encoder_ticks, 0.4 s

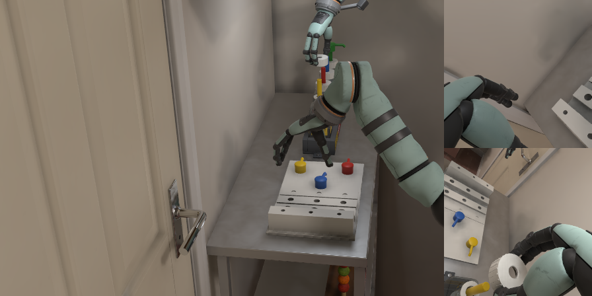R joints 82 51 -71 71 133 -70 -20, 582 -144 252, 0 0 -100, 35 94 0, 36, tips 13 16 104, 21 64 105, 6 64 105. L joints 28 27 2 115 66 -128 65, 490 293 190, 0 1 -100, -100 -9 0, 81, tips 13 10 103, 18 -89 104, 3 -89 105. Torso joints 337. Base. Camera 121 1466 828, 38 -81 -44, -92 -39 -7
2985,2633,1242,2851,3566,1251,1816,36,13,16,104,21,64,105,6,64,105,2362,2356,2072,3355,2800,595,2785,81,13,10,103,18,-89,104,3,-89,105,337,0,0,2048

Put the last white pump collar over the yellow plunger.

2949,2613,1228,2830,3550,1288,1773,21,14,29,102,20,57,104,5,58,104,2362,2356,2072,3355,2799,596,2784,81,13,10,103,18,-89,104,3,-89,105,337,0,0,2048
